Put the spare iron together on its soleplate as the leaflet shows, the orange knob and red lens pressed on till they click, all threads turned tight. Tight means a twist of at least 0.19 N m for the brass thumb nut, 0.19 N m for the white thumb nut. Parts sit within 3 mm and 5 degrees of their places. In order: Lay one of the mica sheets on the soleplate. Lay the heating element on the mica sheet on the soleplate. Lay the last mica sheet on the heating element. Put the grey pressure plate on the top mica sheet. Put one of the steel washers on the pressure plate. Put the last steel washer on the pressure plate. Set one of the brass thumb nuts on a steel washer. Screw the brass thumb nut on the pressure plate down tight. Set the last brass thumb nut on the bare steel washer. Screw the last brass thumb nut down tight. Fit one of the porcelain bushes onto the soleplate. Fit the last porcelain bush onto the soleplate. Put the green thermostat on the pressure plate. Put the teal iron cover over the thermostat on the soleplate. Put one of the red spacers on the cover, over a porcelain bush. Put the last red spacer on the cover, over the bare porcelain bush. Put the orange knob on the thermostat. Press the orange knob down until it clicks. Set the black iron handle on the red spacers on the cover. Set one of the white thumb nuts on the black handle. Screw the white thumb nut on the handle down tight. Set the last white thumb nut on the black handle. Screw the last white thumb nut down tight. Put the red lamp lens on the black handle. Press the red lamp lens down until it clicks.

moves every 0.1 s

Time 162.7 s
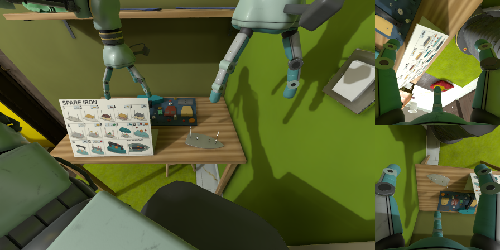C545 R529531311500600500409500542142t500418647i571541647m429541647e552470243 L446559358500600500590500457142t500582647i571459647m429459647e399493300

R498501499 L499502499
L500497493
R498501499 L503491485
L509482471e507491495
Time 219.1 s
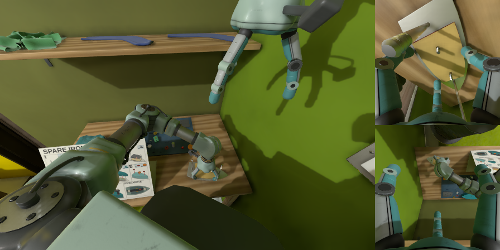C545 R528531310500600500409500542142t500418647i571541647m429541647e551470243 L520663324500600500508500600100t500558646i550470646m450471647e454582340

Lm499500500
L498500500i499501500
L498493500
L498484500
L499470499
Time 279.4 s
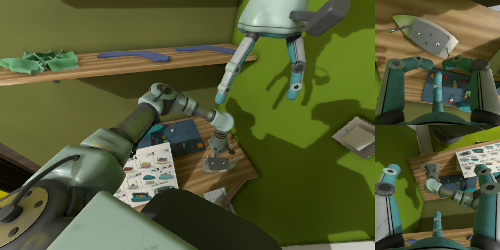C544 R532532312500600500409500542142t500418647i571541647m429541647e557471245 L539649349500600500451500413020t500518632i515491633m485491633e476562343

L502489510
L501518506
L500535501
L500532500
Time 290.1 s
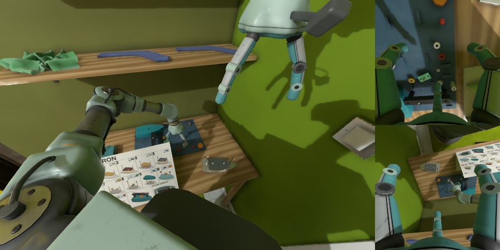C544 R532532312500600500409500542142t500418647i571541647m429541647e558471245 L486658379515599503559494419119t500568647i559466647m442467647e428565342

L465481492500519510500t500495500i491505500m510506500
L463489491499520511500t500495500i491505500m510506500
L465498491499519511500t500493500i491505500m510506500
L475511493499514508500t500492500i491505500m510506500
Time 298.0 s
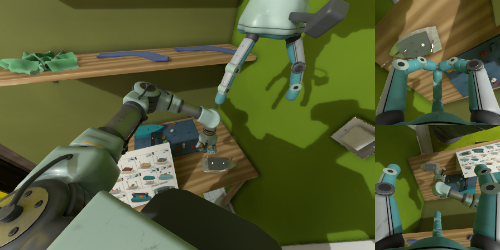C544 R532532312500600500409500542142t500418647i571541647m429541647e558471246 L526648351500600500403500478006t500511633i510495632m491495632e461562345

B509499463
B513498448
B514498441
B513497444
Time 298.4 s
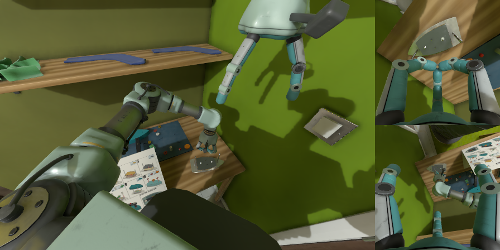C544 R533532312500600500409500542142t500418647i571541647m429541647e557471246 L526649351500600500403500478006t500511633i510495632m491495632e459562344

B510498457
B506499477
hold
hold
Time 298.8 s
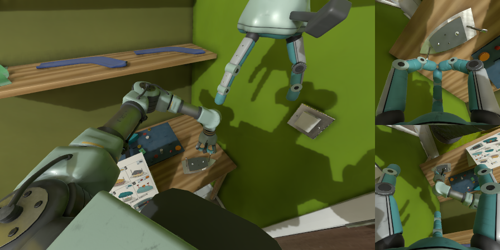C544 R532532311500600500409500542142t500418647i571541647m429541647e556471244 L525648350500600500403500477006t500511633i510495632m491495632e461562345

hold
Lt500495496i496503497m504503497
hold
hold
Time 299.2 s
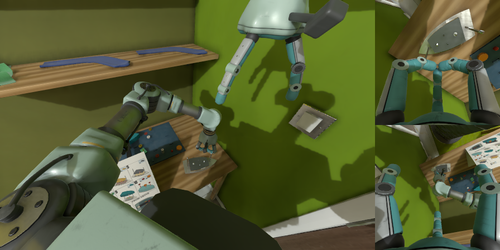C544 R532532312500600500409500542142t500418647i571541647m429541647e558471246 L526648351500600500403500478006t500511632i510495632m491495632e462562345

hold
hold
hold
hold
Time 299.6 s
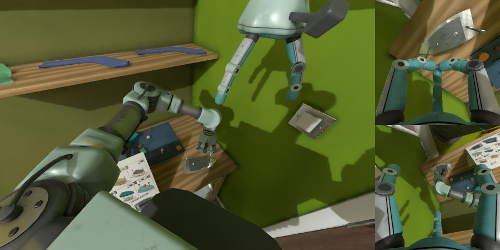C544 R532532312500600500409500542142t500418647i571541647m429541647e557471245 L526648351500600500403500477006t500511632i510495632m491494632e462562345

hold
L502507499
L503513499
L503519499500501500500
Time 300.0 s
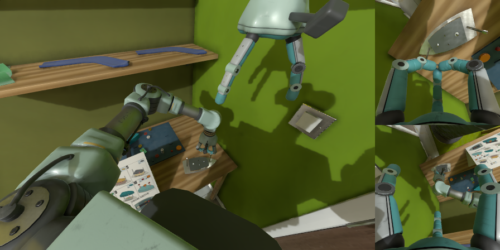C544 R532532312500600500409500542142t500418647i571541647m429541647e558471245 L526651351500600500403500478006t500511632i510495632m491494632e462563345

L501520499
L500515499
hold
hold
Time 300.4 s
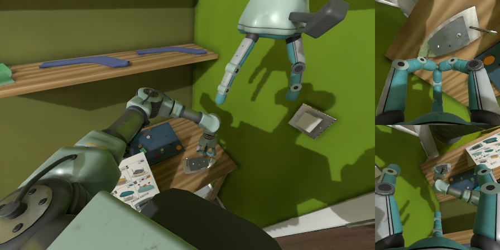C544 R532532312500600500409500542142t500418647i571541647m429541647e557471245 L526655351500600500402500478006t500511632i510495632m491494632e463567345

hold
hold
L499509498
L498518497
L498529497
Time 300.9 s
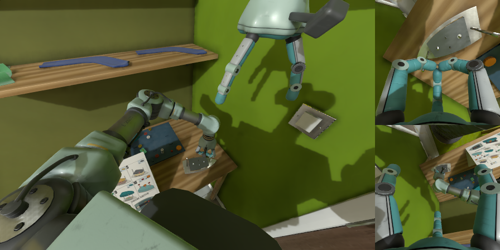C544 R532532312500600500409500542142t500418647i571541647m429541647e557471245 L526659351500600500402500478006t500511632i510495632m491494632e463569344

L499535497
L500538498
L501537498
L501531499
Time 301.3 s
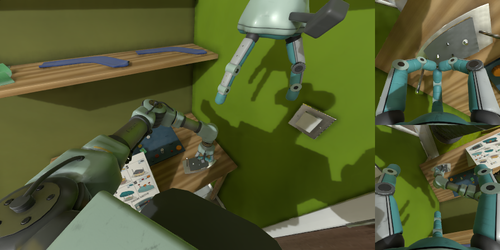C544 R532532312500600500409500542142t500418647i571541647m429541647e557471245 L526672350500600500402500478006t500511632i510495632m491494632e465578342

L500524499
L500514499
hold
hold
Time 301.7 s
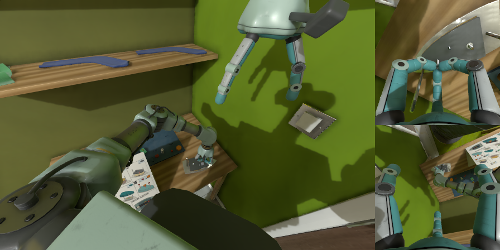C544 R532532312500600500409500542142t500418647i571541647m429541647e557471245 L526676351500600500402500478006t500511632i510495632m491494632e466582341

hold
L500504499501499500500
L499507499
L499508499
L500506499
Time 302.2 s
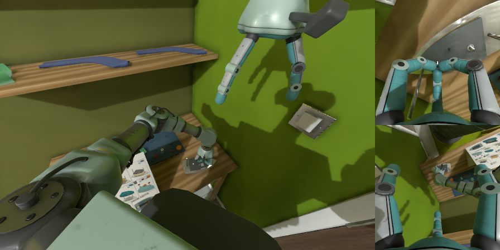C544 R532532312500600500409500542142t500418647i571541647m429541647e557471245 L526678351500600500403500478006t500511632i510495632m491494632e466583341

L501504499
hold
hold
hold
L500504498
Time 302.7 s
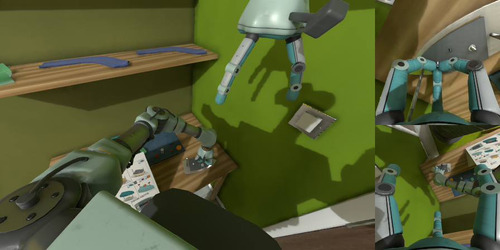C544 R532532312500600500409500542142t500418647i571541647m429541647e557471245 L526679351500600501403500477006t500511632i510495632m491494632e467584340

L500507498
L500507498
hold
L500502499
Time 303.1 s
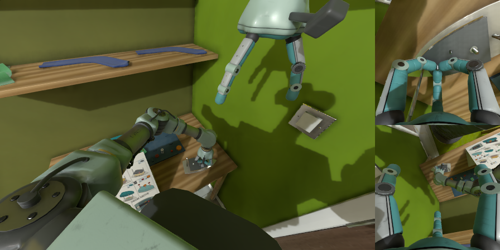C544 R532532312500600500409500542142t500418647i571541647m429541647e557471245 L526681351500600500403500477006t500511632i510494632m491494632e467585340

hold
hold
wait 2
Lt500498499i497501499m502502499
Lt500501500i499500500m501500500
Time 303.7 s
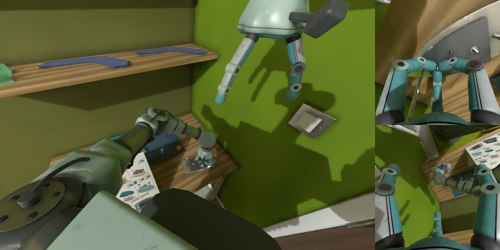C544 R532532312500600500409500542142t500418647i571541647m429541647e557471245 L526681351500600500403500477006t500511632i510494632m491494632e467585340

Lt500502500i501499500m499499500
Lt500503500i503499500m497498500
Lt500504500i505498500m496498500
Lt500505500i505497500m495497500
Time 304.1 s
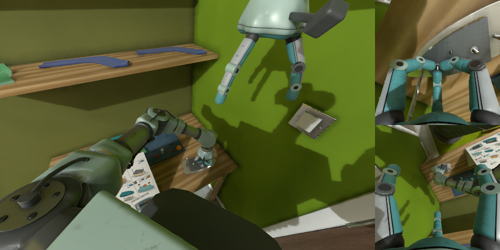C544 R532532312500600500409500542142t500418647i571541647m429541647e557471245 L526681351500600500403500477012t500514632i512493633m488493632e467585340

hold
hold
hold
hold
L500496499
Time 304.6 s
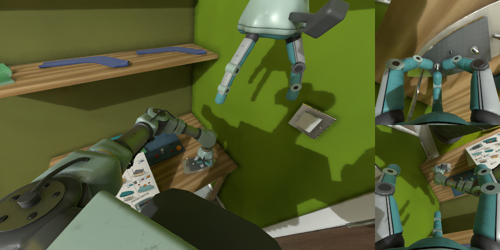C544 R532532312500600500409500542142t500418647i571541647m429541647e557471245 L526681351500600500403500477020t500517632i516491633m485491632e467585340

L500490499
L500479499
L500468498
L500458498
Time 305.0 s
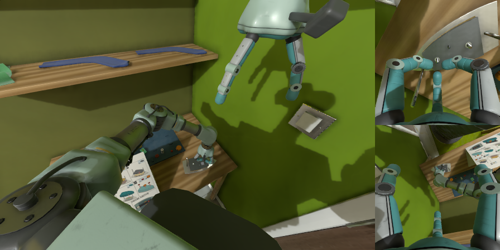C544 R532532312500600500409500542142t500418647i571541647m429541647e557471245 L526673351500600501403500477020t500517632i516491633m485491632e465581341

L500454498
L500458499e496467508
L500468499
L500480499
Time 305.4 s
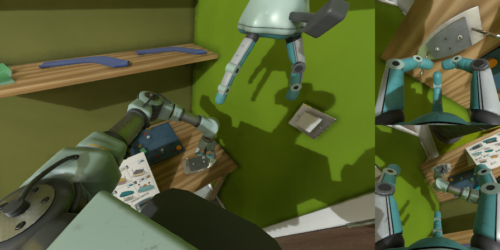C544 R532532312500600500409500542142t500418647i571541647m429541647e558471245 L526659351500600501403500477020t500517632i516491633m485491632e463570344

L500490499
hold
hold
hold
L500490498
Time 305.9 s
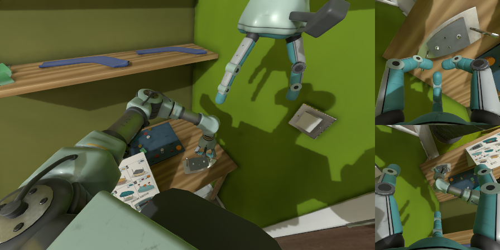C544 R532532312500600500409500542142t500418647i571541647m429541647e557471245 L526657351500600501403500477020t500517632i516491633m485491632e463568345

L500479499
L500466506
L500466512
L500490511
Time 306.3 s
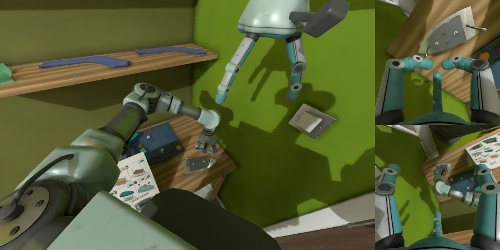C544 R532532312500600500409500542142t500418647i571541647m429541647e557471245 L526648353500600501403500477020t500517632i516491633m485491632e461562345

L500519506
L500535500
L500532499
L500519499
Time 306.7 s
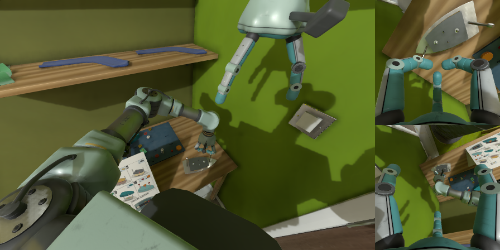C544 R532532312500600500409500542142t500418647i571541647m429541647e557471245 L526655354500600500403500477020t500517632i516491633m485491632e463568345

hold
hold
hold
hold
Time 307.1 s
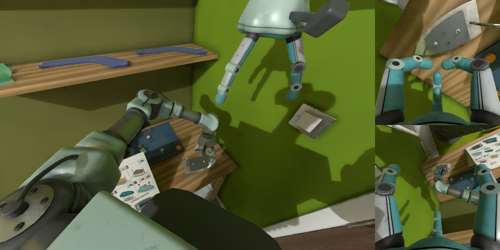C544 R532532312500600500409500542142t500418647i571541647m429541647e557471245 L526657354500600500403500478020t500517632i516491633m485491632e463569344

hold
hold
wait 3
Lt500503503i502499503m497499503
Lt500517511i514492511m486492511
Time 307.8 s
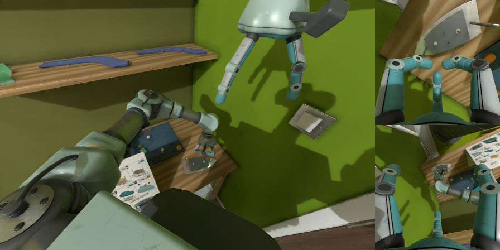C544 R532532312500600500409500542142t500418647i571541647m429541647e557471245 L526657355500600500403500477023t500519634i517490635m483490634e463569344

Lt500536516i534481516m466481516
Lt500551512i547473511m453473511
Lt500542504i541476503m459476503
L500501499t500529497m475486497
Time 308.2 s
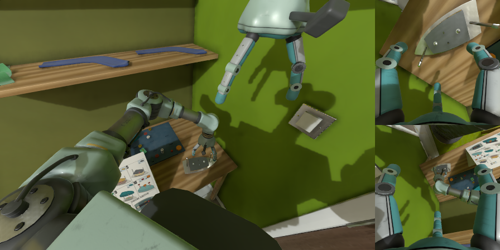C544 R532532312500600500409500542142t500418647i571541647m429541647e557471245 L526657355500600500403500477133t500573649i565462649m435462649e463569344

Lt500513497i510494497
hold
hold
L498489499t500488500i493504500m507504500
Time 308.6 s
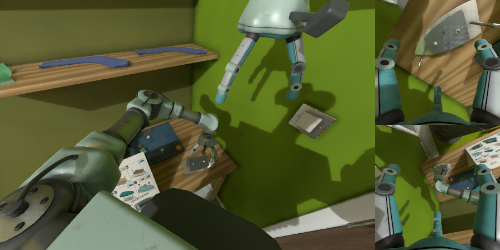C544 R532532312500600500409500542142t500418647i571541647m429541647e557471245 L525658355500600500403500477142t500581647i571459647m429459647e463569344

L493480500500498500500t500486500i490506500m511506500
L474477502500492500500t500489500i491506500m510506500
L454484504500486501500t500493499i491505499m509505499
L435489506500481501500t500495500i491505500m510505500
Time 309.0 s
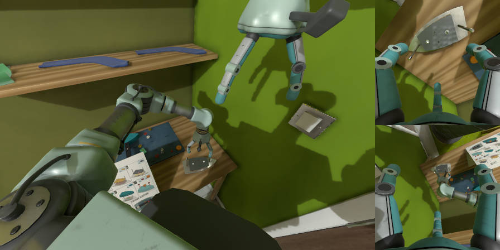C544 R532532312500600500409500542142t500418647i571541647m429541647e557471245 L515651356500600501405500467116t500566647i557467647m443467647e454564346

L428491507500479501500t500495500i491505500m510506500
L426492507500478500500t500495500i490506500m511506500
L426492507501478500500t500493500i490506500m510506500
L427492507501478501500t500492500i490506500m510506500
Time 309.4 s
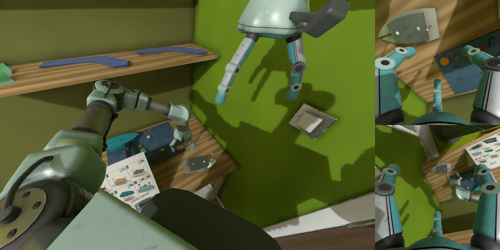C544 R532532312500600500409500542142t500418647i571541647m429541647e558471245 L490648359500600501417501444092t500558647i546474647m456474647e432559343

L428492507501478501500t500492500i490506500m510506500e441488481
L431493507500480501500t500492500i490506500m510506500e446489479
L438493506500481501500t500492500i490506500m510506500
L451495504500486501500t500491500i489506500m510506500
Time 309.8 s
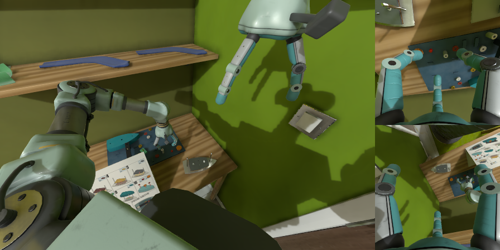C544 R533532312500600500409500542142t500418647i571541647m429541647e558471245 L467645362499600501433500426067t500548647i534481647m467481647e411556336

L466497502501490501500t500488500i489506500m511506500
L482498501501495500500t500488500i490506500m509505500
L493499500t500488500i495503500m505503500
L499500500500499500500t500488500i496502500m503502500
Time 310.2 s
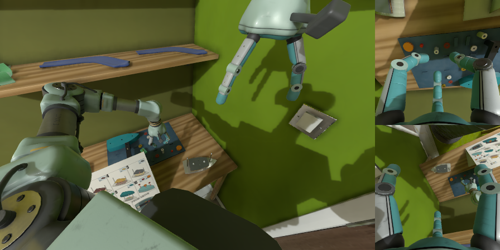C544 R533532312500600500409500542142t500418647i571541647m429541647e559471246 L460644362499600502438501421042t500533647i524486647m477487647e404556332

Lt500496499i493504498m507504498
Lt500486494i480512490m520511490
Lt500498499i497502499m502501499
R500505497e499506503 L500505498t500490498i491505496m509505496e502503501
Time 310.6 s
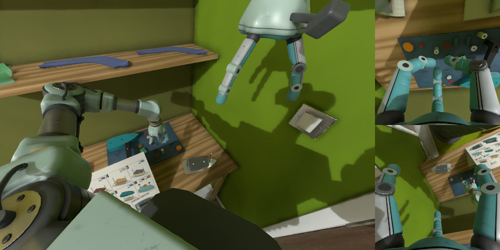C544 R533532312500600500409500542142t500418647i571541647m429541647e558471245 L460644363498600502439500421019t500523644i513493643m487493643e404556332

R500513497e499514503 L500513498t500503503i511494505m489494505e502511501
R501524498e499523503 L501523498e502521501
R501532498e499528504 L501530499e502528501
R501533499e500529504 L501532499e502529501
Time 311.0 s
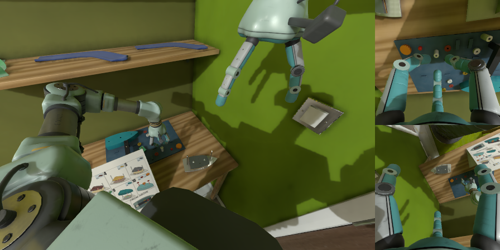C544 R533533312500600500409500542142t500418647i571541647m429541647e558470246 L460646363498600502439500421033t500525646i521488647m479488646e405555333

R500529498e500528503 L500528499e501526501
R500526498e499527503 L500526498e501525500
R501525497e499527503 L500525498e501524500
R501524497e498527503 L500523498e500524500
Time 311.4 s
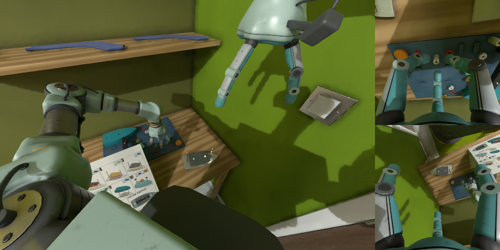C544 R533534312500600500409500542142t500418647i571541647m429541647e559470246 L460646362498600502438500421034t500525646i522488647m478488647e405555333

R501518498e498525502 L500517499e500520500
hold
hold
hold
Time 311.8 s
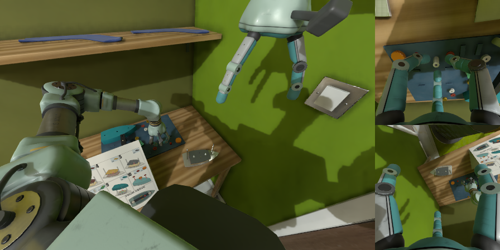C544 R533531312500600500409500542142t500418647i571541647m429541647e558471245 L460644363498600502438500421034t500525646i522488647m478488647e404555332

hold
hold
hold
B500500498
B501502488
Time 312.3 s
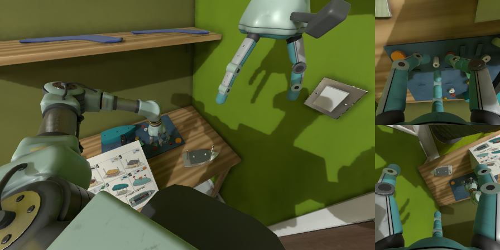C544 R533532312500600500409500542142t500418647i571541647m429541647e558471246 L460644363498600502438500421034t500525646i522488647m478488647e405555332

B503504472
B505506455
B507508442
B508509432
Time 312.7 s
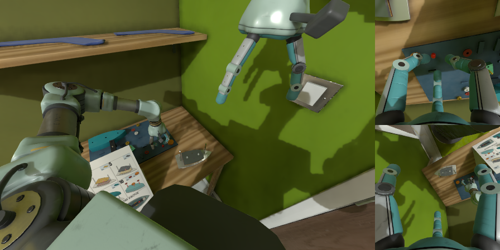C544 R533532312500600500409500542142t500418647i571541647m429541647e559471246 L460644363498600502438500421034t500526646i522488647m478488647e405556333

B509510427
B508509427
B508509431
B507508439
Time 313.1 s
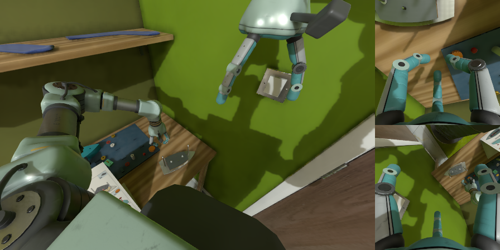C544 R533532312500600500409500542142t500418647i571541647m429541647e558471245 L460644362498600501438500421034t500525646i522488647m478488647e405555332

B505507451
B503504466
B502502483
hold
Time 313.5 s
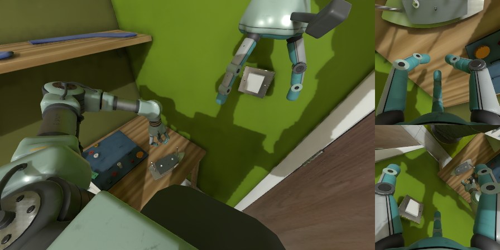C544 R533532312500600500409500542142t500418647i571541647m429541647e558471245 L460644362498600502438500421034t500525646i522488647m478488647e405555332

hold
hold
hold
hold
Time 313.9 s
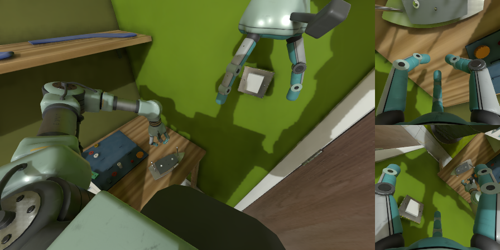C544 R533532312500600500409500542142t500418647i571541647m429541647e558471246 L460644363498600502439500421034t500525646i522488647m478488647e405555333

L490500499500496500500
L478500500500490500500
L459500500501482500500
L445500501501477500500
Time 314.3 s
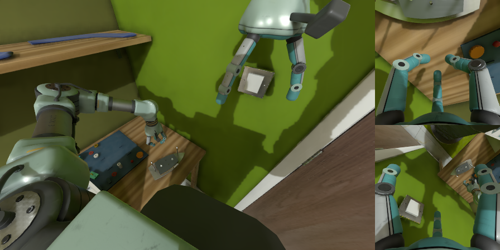C544 R533532312500600500409500542142t500418647i571541647m429541647e558471245 L453644363498600502446500416034t500525646i522488647m478488647e400555329

L434500501502472500500
L428500502502469501500
L426500502502468501500
L426500502501468500500
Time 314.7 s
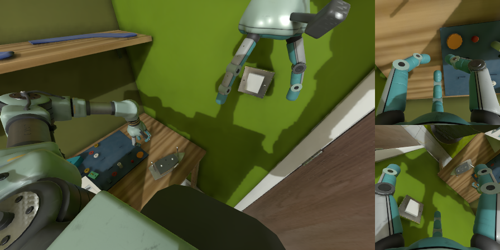C544 R533532312500600500409500542142t500418647i571541647m429541647e559471246 L429644364497600503479502402034t500525646i522488647m478488647e386556317

L426500502502468500500
R501501498 L425500502502468500500
L425500502502468501500
L425500502502468500500
